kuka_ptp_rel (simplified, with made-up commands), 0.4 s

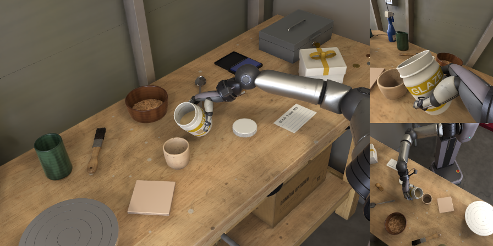R joints 119 113 70 91 -81 -46 25, 420 -538 965, 44 44 -78, 76 -65 6, 69, tips 12 -2 104, 17 81 106, 3 79 106, -11 79 103. Torso joints 737. Camera 419 375 1724, 2 -77 -64, -100 4 -9

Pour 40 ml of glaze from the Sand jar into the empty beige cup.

PTP_REL {A1 -2.98, A2 -1.60, A3 2.09, A4 3.20, A5 -9.04, A6 -1.59, A7 5.60}
GRIP(54.3)
SET_index({index_x 1.3, index_y 1.1, index_z -0.1})
